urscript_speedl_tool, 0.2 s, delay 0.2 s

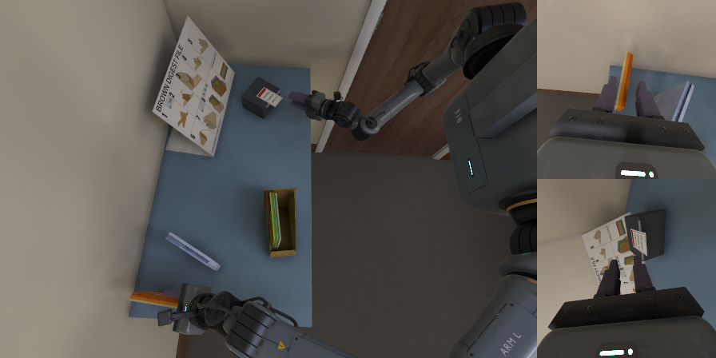R 114 865 670, -79 31 53, 25 95 -17, 26. L -220 747 -17, -75 65 9, 11 0 99, 36. Base. Camera 1828, 2 93 38, 100 -2 0

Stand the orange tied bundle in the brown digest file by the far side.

speedl(in_tool([0.000, 0.000, 0.000, 0.00, 0.00, 0.00]), a=5) # right
rq_move(185) # right
speedl(in_tool([-0.008, 0.000, 0.098, -0.04, 0.00, 0.03]), a=5) # left
rq_move(159) # left
set_base([0.000, 0.000, 0.00])
